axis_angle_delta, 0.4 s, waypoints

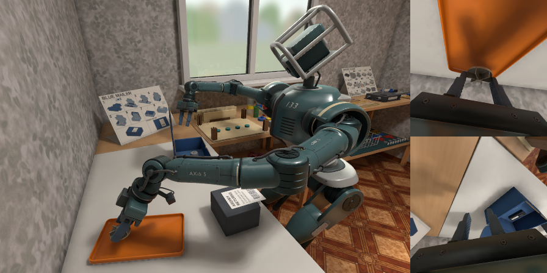R 514 -327 114, 27 35 -90, -81 59 -1, 36. L 723 309 55, 60 4 -80, -4 100 1, 52. Base. Camera 536 751 495, -12 -91 -40, -99 14 -3

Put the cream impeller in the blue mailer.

right position: 0.0 0.0 0.0
left position: -3.4 -3.2 8.4; rotation: 0.03 1.00 0.04 0.1; gripper: 3.8
